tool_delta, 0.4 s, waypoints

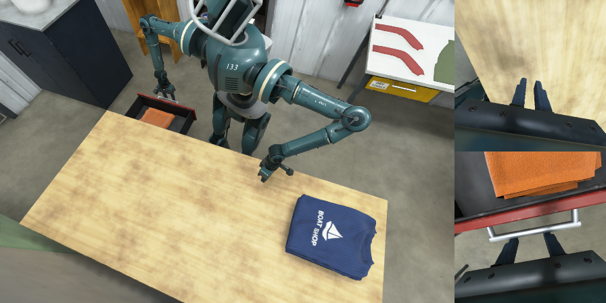R -435 1212 1067, 4 100 -7, -93 6 35, 50. L 153 1015 389, -12 98 -13, -65 -17 -74, 17. Base. Camera 1936, -2 88 47, 100 3 0

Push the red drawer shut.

R663501513499528498501 L500500500
